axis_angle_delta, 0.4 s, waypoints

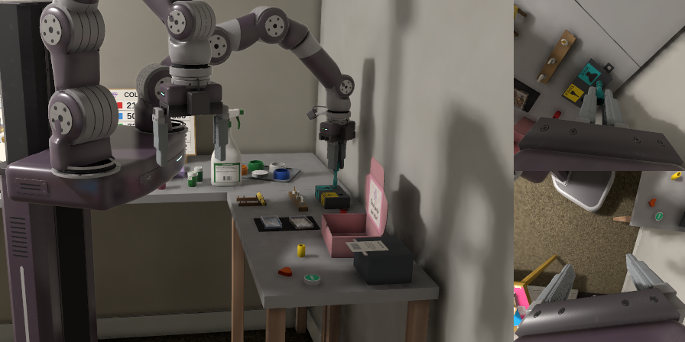R 308 -274 1007, -1 0 -100, 77 64 0, 94. L 454 499 806, 0 0 -100, 60 80 0, 16. Base. Camera 692 -1314 1288, -24 93 -27, 97 25 1

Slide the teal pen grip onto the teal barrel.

right position: 0.0 0.0 0.0; rotation: 0.47 0.88 -0.03 0.1
left position: -0.1 -0.1 -2.9; rotation: 0.93 -0.36 -0.01 0.1; gripper: 0.0
base: 0.0 0.0 0.0
